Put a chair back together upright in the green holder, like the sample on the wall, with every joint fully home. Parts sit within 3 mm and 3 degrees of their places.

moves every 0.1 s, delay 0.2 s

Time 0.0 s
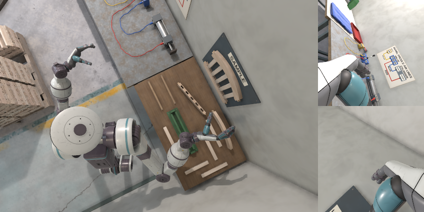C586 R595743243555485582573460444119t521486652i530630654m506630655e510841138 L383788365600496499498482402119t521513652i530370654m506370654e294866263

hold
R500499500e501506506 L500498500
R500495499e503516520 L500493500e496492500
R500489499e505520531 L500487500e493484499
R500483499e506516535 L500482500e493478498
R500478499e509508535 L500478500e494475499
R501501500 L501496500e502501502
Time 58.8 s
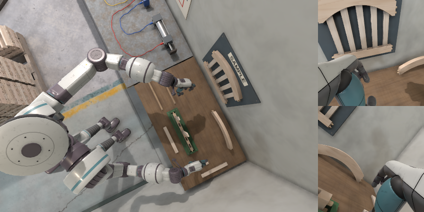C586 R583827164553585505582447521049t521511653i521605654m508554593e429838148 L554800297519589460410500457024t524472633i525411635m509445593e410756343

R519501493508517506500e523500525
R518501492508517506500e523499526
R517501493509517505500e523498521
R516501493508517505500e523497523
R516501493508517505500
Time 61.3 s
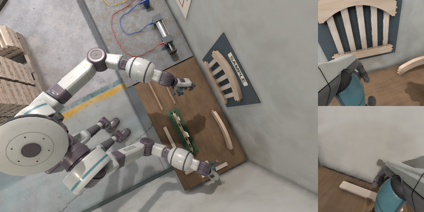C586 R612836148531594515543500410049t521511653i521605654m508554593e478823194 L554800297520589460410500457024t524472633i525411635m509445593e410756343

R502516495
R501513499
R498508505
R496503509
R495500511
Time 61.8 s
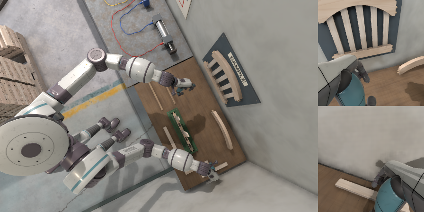C586 R614845144531594514543499410049t521511653i521605654m508554593e477824192 L554800297519589460410500457024t524472633i525411635m509445593e410756343

R494499511
R494500511
R495499510
R498494505
R501487500501500501500
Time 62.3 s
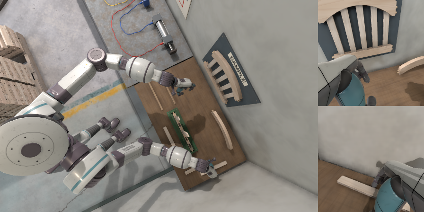C586 R611846150532594514543499410049t521511653i521605654m508554593e474826195 L554800297519589460410500457024t524472633i525411635m509445593e410756343

R504485495503500501500
R506489493505500502500
R504495495
hold
R500500500
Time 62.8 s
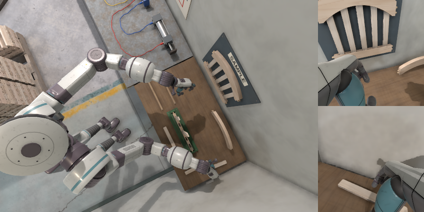C586 R612841150530594518543503410049t521511653i521605654m508554593e478824195 L554800297520589460410500457024t524472633i525411635m509445593e410756343

hold
Rt500501499i500497497
R500502499500501500500t501505494i501494491
R501503498t502510486i502491486
R501503498500501500500t502511482i503491484
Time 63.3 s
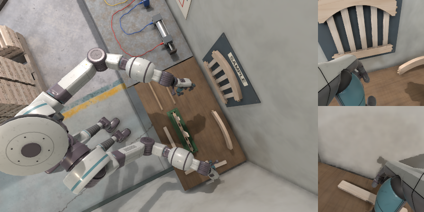C586 R612840149530594518543504410048t521511653i521604654m508554593e479823195 L554800297519589460410500457024t524472633i525411635m509445593e410756343

R501503498500501500500t502508486i503491489
R501503498500501500500i501496495
R501503498500501500500t500503497i500501500
R501503498500502500500t500505498i500499500m500500499
R501503498t499499500m500500501
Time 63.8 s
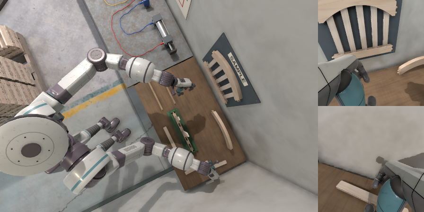C586 R612842148530594518541504409027t524524634i525590635m508554593e479823195 L554800297519589460410500457024t524472633i525411635m509445593e410756343

R502503498500501500500t500501500m500500501
R502504497500501500500t500502500i500497499m500500499
R502509496500502500500t501508499i501494498m500500496
R502514494500503500500t501500500i500499500m500500499
R502516496t500499501i500502501m500500501
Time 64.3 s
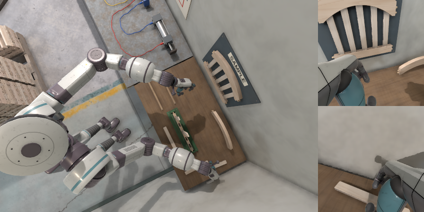C586 R613844147530594517539505408024t524527633i525589635m508554593e479823195 L554800297519589460410500457024t524472633i525411635m509445593e410756343

R501513498500501500500t500497501
R500508499
hold
hold
hold
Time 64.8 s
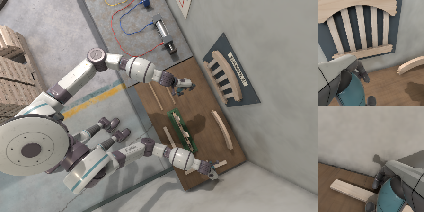C586 R614850145530594517536505407023t524528634i525589635m508555592e479823194 L554800297519589460410500457024t524472633i525411635m509445593e410756343

R500501501t500504500i500496500
Rt500505500i501495500
Ri501495500
Ri501495500
Ri500495500
Rt499501500i500495500
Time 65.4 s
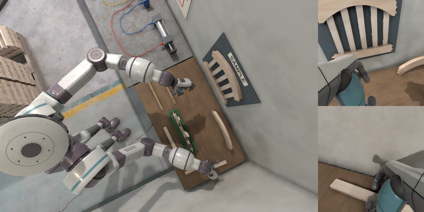C586 R614850145531594517536505407017t525532634i526584635m508555592e479823194 L554800297519589460410500457024t524472633i525411635m509445593e410756343

Rt499502500i500495500
Rt500504500i501495500
Ri501495500
Rt500500499i500499499
Rt501504497i501495497m500500499
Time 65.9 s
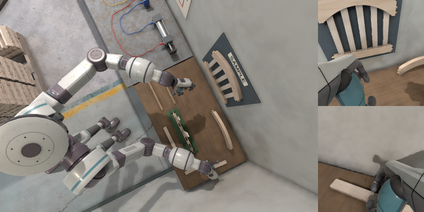C586 R614850145531594517536505407011t524535634i526577636m508555592e479823194 L554800297519589460410500457024t524472633i525411635m509445593e410756343

Rt501509496i501491495m500499496
Rt501513495i502488494
R500499500m500500496
R500495500t501514494i502487494m500500496
R500489500m500500496
R497480503499498499500m500500496
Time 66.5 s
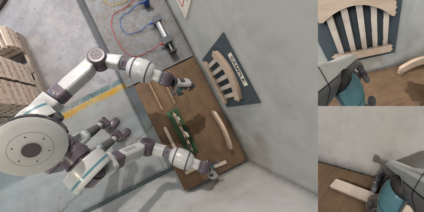C586 R614850145531594517536505407010t524535634i526577635m508554588e479823194 L554800297519589460410500457024t524472633i525411635m509445593e410756343

R494472506497494499500e495504497
R492467507495489498500m500500496
R490463505493485497500
R490464503492483496500m500500497
R490466502492483496500m500501498
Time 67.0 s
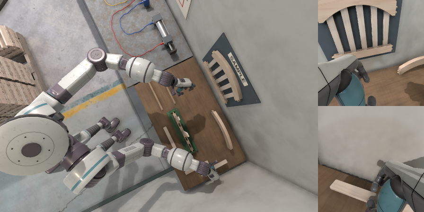C586 R611837147531594515546499411010t524535634i526577636m508554582e477824193 L554800297519589460410500457024t524472633i525411635m509445593e410756343

R490468502492483495500
R490470501492482495500
R490472501491482495500m500501499
R490472500491483495500
R490473500491483495500
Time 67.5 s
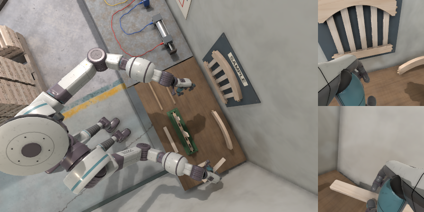C586 R606820148534593510570481431011t524535634i526577636m508555580e470829183 L554800297519589460410500457024t524472633i525411635m509445593e410756343

R490475500491483495500
R490477501491483495500
R489477501491483495500
R489478501491483495500
R489478500491483495500
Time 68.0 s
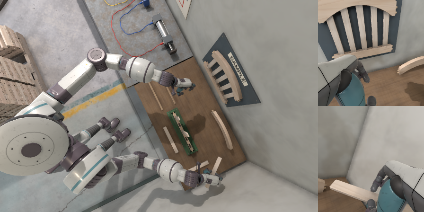C586 R601807149540591504584465460011t524535634i526577636m508556579e464832168 L554800297519589460410500457024t524472633i525411635m509445593e410756343

R489480500491484494500
R489481501491484494500
R489483502490484494500
R489483502490484494500
R488485502490483494500
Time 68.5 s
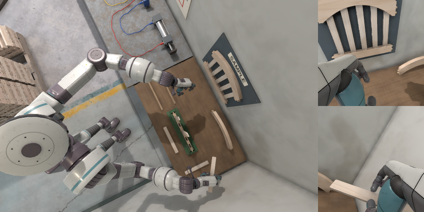C586 R596796149548588501588452493011t524535634i526577636m508556579e458831149 L554800297519589460410500457024t524472633i525411635m509445593e410756343

R488486502490483494500
R488487503490484494500
R488488504491485493500
R488490505491485493500
R487491506490484493500
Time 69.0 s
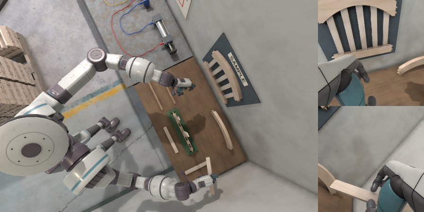C586 R590788151557582499579445527011t524535634i526577636m508556579e450826129 L554800297519589460410500457024t524472633i525411635m509445593e410756343

R487492507489484493500
R487494508490485493500
R487495509490485493500
R487497510490485492500
R487499512490485492500
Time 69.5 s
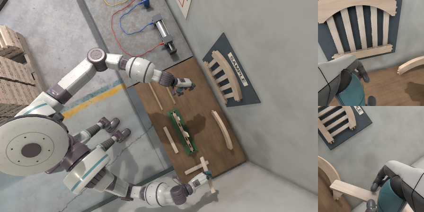C586 R583784155567574501561445557011t524535634i526577636m508556579e442819112 L554800297519589460410500457024t524472633i525411635m509445593e410756343

R487500513489485492500
R486501515489485492500e490482477
R486503516490485492500e491484480
R486505518490485492500
R487506519489486491500
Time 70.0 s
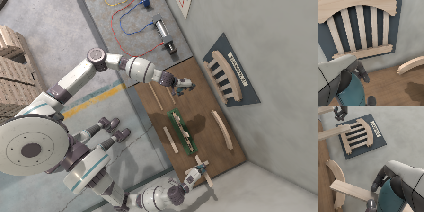C586 R576783162576565506535452580011t524535634i526577636m508556579e435810099 L554800297519589460410500457024t524472633i525411635m509445593e410756343

R486507521489486491500
R486509524490486491500
R486510526490486491500
R486511527490486491500
R486512529490486491500
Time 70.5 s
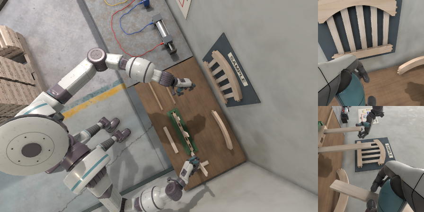C586 R569787174583553514506466594011t524535634i526577636m508556579e432802090 L554800297519589460410500457024t524472633i525411635m509445593e410756343

R486514532490486491500
R486515534489486491500
R487515535490486491500
R488515534491488492500
R490514532492490492500e513500504
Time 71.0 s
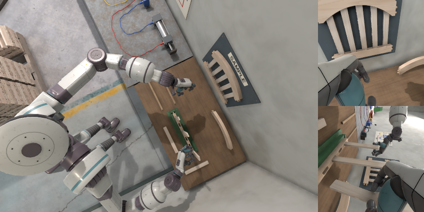C586 R562793191587543526477487596011t524535634i526577636m508556579e435798088 L554800297519589460410500457024t524472633i525411635m509445593e410756343

R492512526494492494500
R495510520496494496500
R498508513
R499506508
R499504504
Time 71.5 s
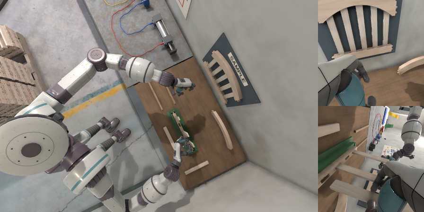C586 R558800205587536535463501593011t524535634i526577636m508556579e441797089 L554800297519589460410500457024t524472633i525411635m509445593e410756343

R500503502
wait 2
R500500500
hold
R500501500
R500506499
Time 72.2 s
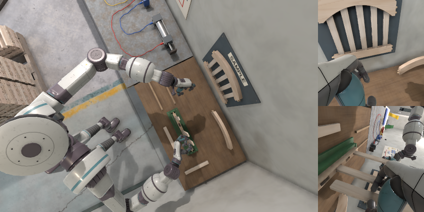C586 R558801207586537535462501593011t524535634i526577636m508556579e442798090 L554800297519589460410500457024t524472633i525411635m509445593e410756343

R500512499501500501500
R500514499
R500512499
R500511499
R499511500
